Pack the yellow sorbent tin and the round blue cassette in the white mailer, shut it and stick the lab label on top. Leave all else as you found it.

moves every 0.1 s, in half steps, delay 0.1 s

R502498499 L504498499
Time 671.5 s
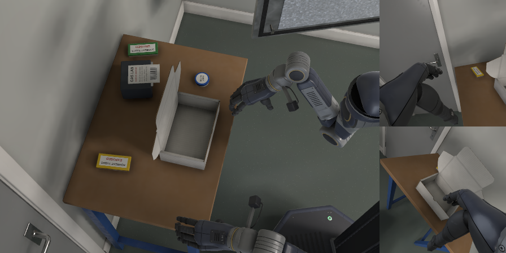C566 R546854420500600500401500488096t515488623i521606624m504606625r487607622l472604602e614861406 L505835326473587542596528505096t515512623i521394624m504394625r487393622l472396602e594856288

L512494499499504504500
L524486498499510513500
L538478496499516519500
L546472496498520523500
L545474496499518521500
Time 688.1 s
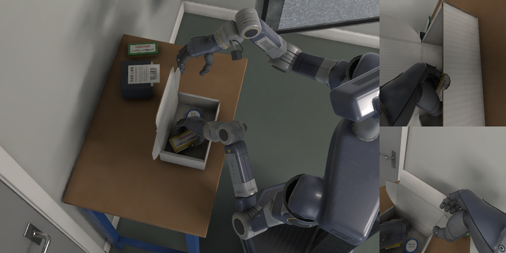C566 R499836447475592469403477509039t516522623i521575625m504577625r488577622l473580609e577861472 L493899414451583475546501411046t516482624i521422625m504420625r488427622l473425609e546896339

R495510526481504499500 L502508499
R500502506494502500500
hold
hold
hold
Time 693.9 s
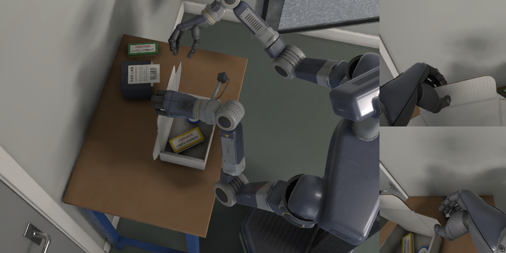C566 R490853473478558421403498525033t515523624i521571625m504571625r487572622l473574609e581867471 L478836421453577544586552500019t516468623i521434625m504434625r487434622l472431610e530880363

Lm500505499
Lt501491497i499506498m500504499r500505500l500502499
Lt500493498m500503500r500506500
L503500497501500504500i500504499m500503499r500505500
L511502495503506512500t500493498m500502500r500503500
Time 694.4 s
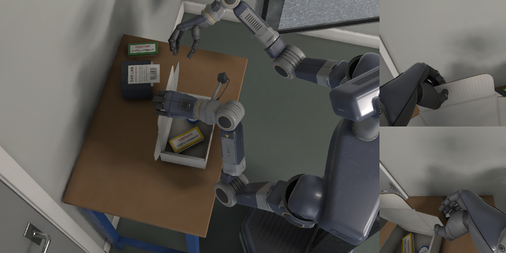C566 R490853473478558421403498525033t515523624i521571625m504571625r487572622l473574609e581867471 L478836421452576544584554499001t516457620i521441623m504441623r487440622l472432609e530881363

L520506490503512520500t501493498i500505499m500502500r500502500
L528510488502514529500i500506499m500502500r500502500
L530514488501514533500t500493498i500508498m500503499r500502500
L528520488501512533500i499509497m500503499r500502500
L524524489501512533500i499511497m500503499r500502500
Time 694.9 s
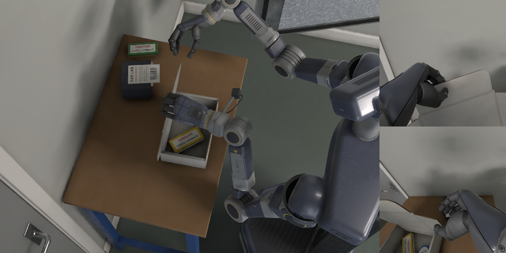C566 R490852473478558421403498525033t515523624i521571625m504571625r487572622l473574609e581867471 L485838419440562552568573491000t518454620i521439625m504441624r487443622l472433609e543893350

L520530490498510532500i499512496m500504499
L514536492496508532500
L511540493492506531500t497498499i499514495
L507546494491506527500i500511497m501503499
L503544495490504523500t499500500i500504499m500501500
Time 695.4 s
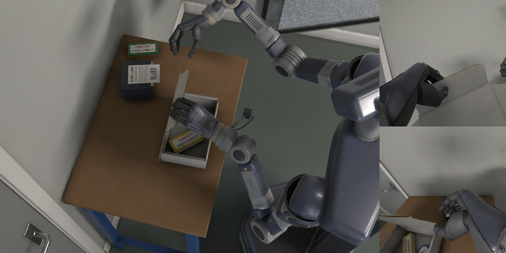C566 R490852473478558421403498525033t515523624i521571625m504571625r487572622l473574609e581866471 L490845417428542555540590483000t519452619i521438625m504442624r487444622l472433609e564901336

L499540498488502518500t500501500i500499500m500498500r500499500l500499500
L498536499488500516500i500499500r500498500l500501500
L498536499487500514500l500502500
L495534497487498514500t500502500i500501500m500498500r500498500l500501500
L493534498488496516500t500505501i500498500m500495500r500496500l500496500
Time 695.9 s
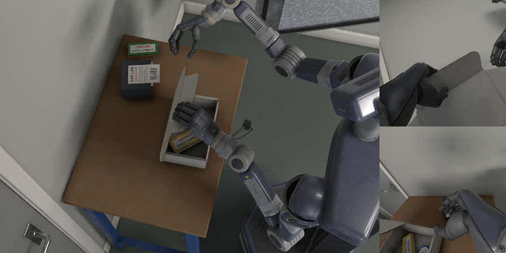C566 R490852473478558421403498525033t515523624i521571625m504571625r487572622l473574609e581866471 L490852417422537551526593473002t519454620i521434626m504439624r487441622l472434609e575902332

L491534498488494516500t498515504i500496500m500494501r500491500l500496500
L492534500488492516500t497515504r500492500
L490534501488492516500t497514503i500496500m500494501r500492500l500497500
L488534503487494514500t498509501i500499499m500496500
L488528503t499506501
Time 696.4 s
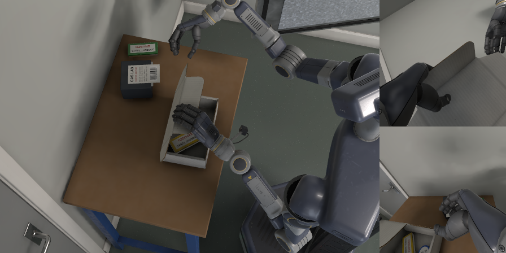C566 R490852472478558421403498525033t515523624i521571625m504571625r487572622l473574609e581866471 L489856416415529543514593465035t516473624i521420626m503426626r487430622l472429609e579901331

L491522505496498501500i500507499
Li501510499m501504498
Lt500501500i501512499m501506498
Li501514499m501507499
Li500516499m501508499
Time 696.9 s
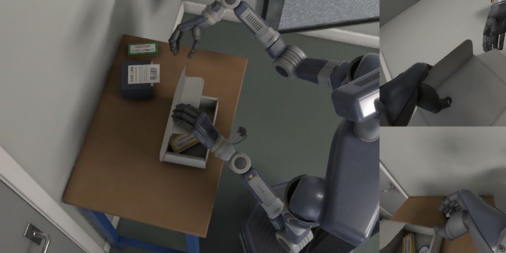C566 R490852472478558421403498525033t515523624i521571625m504571625r487572622l473574609e581866471 L489857416414528543513593466038t515476625i521419625m504425626r487429622l472428609e580901330

L497510503500502492500i500517498m501508498
L501500502508506483500i500518498m500508498
L502488499517508477500i500517497m500507498
L506478498520510474500i500515498
L508470498521508471500i500507499m500501500r500501500
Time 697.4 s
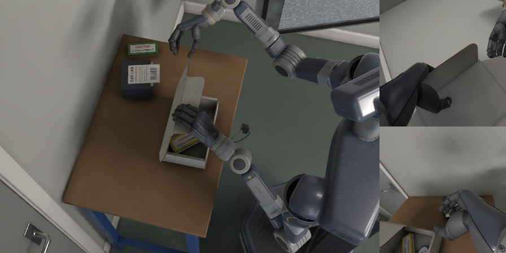C566 R490853473478558421403498525033t515523624i521571625m504571625r487572622l473574609e581866471 L490852416423536552528593476026t515476625i521436624m504434624r487429622l472428609e577902331

L512462499523502471500m500497501
L520450497519498470500i500499500
L528440490513496470500i500498501
L524440483510498468500i500498501
L506448476510500468500i500498501e407478540
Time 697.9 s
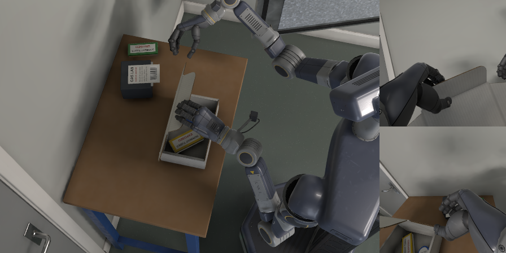C566 R490852473478558421403498525033t515523624i521571625m504571625r487572622l473574609e581867471 L495840415433548557552585489029t515476625i521433625m504431625r487430622l472428609e561901338

L491454473510502466500i500498500m500499500r500499500
L484458471510502466500i500498500
L481460470510502466500i500498500
L481464470509502464500
L481472468509504464500i500499500l500499501
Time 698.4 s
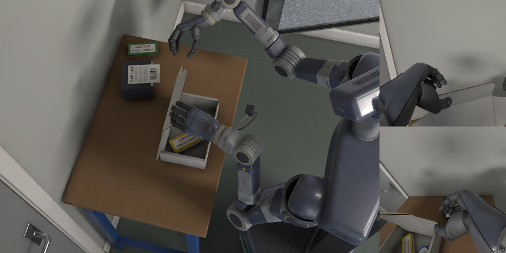C566 R490853473478558421403498525033t515523624i521571625m504571625r487572622l473574609e581867471 L491828407454562564578562495030t515476624i521431626m504430625r487429622l472428609e536890349

L476482465510506466500
L471496460510508466500
L466508457508510467500
L461522455508510469500t500501500m500499500
L458534453510512468500
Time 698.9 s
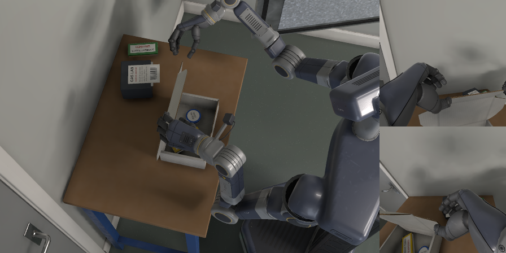C566 R490853473478558421403498525033t515523624i521571625m504571625r487572622l473574609e581867471 L484830398478566571592538493031t515476624i521430626m504430625r487429622l472427610e527883348

L455548450510514468500
L452558447509514471500
L450566445509516471500i500499500r500499500l500499500
L450568445511516470500
L456560454508514475500
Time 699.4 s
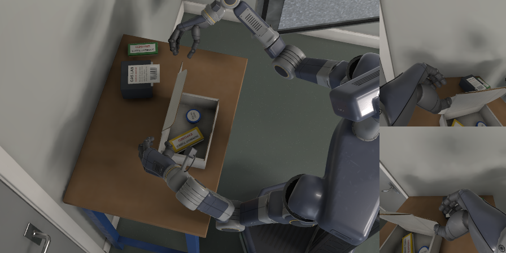C566 R490853472478558421403498525033t515523624i521571625m504571625r487572622l473574609e581867471 L470848382511560579598509480032t515477624i521429626m504429625r487429622l472427610e529886341

L467546463505510480500
L481528476503506487500
L493512489
L502502499
hold
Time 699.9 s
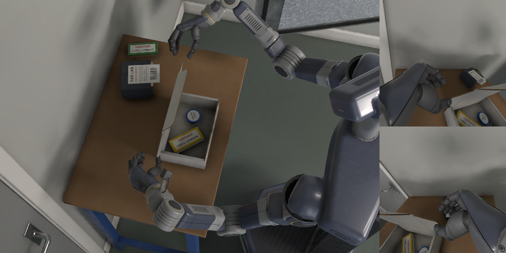C566 R490852472478558421403498525033t515523624i521571625m504571625r487572622l473574609e581867471 L466853378519558579597502476032t515477624i521429626m504429625r487428622l472426610e529886338

hold
hold
R505486480503504505500
R510472460509508512500
R515460440513512519500e518538481
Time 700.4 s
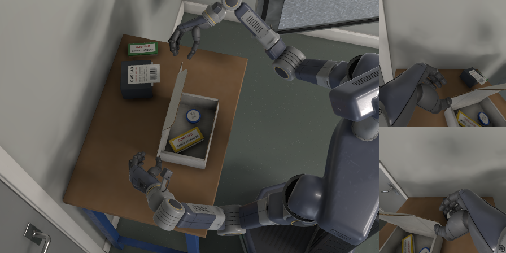C566 R490850469474559424404493528033t515523624i521571625m504571625r487572622l473574609e582870469 L466853378518558579597502476032t515477624i521429626m504429625r487428622l472426610e529886339

R518450427516516522500
R518448423517516524500
R518448423517516524500
R516452427519516524500
R515458432519516526500t500501500i500501500l500499500
